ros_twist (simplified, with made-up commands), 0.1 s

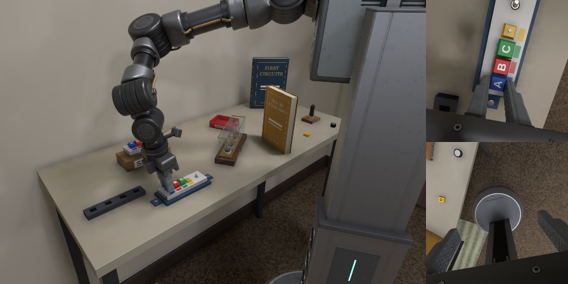R 379 -78 283, 0 0 -100, 0 -100 0, 110. L -157 530 44, 16 -10 -98, -54 -84 0, 21. Camera -782 213 541, 85 24 -46, 28 -96 0

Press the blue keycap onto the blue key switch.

right_twist: {linear: {x: 0.000, y: 0.000, z: 0.000}, angular: {x: 0.00, y: 0.00, z: 0.00}}
right_gripper: {position: 0.110}
left_twist: {linear: {x: 0.003, y: -0.010, z: -0.029}, angular: {x: 0.00, y: 0.00, z: 0.00}}
left_gripper: {position: 0.000}
